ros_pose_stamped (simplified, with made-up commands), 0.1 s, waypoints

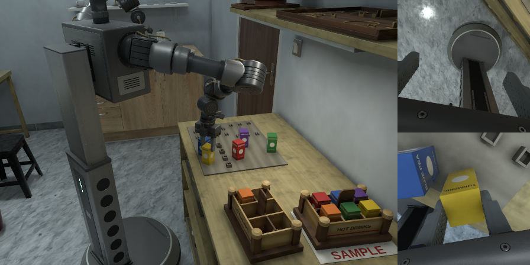R 314 -321 90, 0 0 -100, 19 -98 0, 42. L 338 190 416, 0 0 -100, 0 -100 0, 110. Base. Camera -519 -1152 770, 61 65 -46, 72 -69 -2
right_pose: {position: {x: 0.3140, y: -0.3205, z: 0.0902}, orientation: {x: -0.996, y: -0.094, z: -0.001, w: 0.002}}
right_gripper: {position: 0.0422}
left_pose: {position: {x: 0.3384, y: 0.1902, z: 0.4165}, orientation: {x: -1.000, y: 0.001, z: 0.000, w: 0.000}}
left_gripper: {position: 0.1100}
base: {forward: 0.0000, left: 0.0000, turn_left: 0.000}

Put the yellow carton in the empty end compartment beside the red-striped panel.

right_pose: {position: {x: 0.3050, y: -0.3320, z: 0.1179}, orientation: {x: -0.996, y: -0.092, z: 0.000, w: 0.001}}
right_gripper: {position: 0.0329}
left_pose: {position: {x: 0.3383, y: 0.1904, z: 0.4165}, orientation: {x: -1.000, y: 0.007, z: 0.000, w: 0.000}}
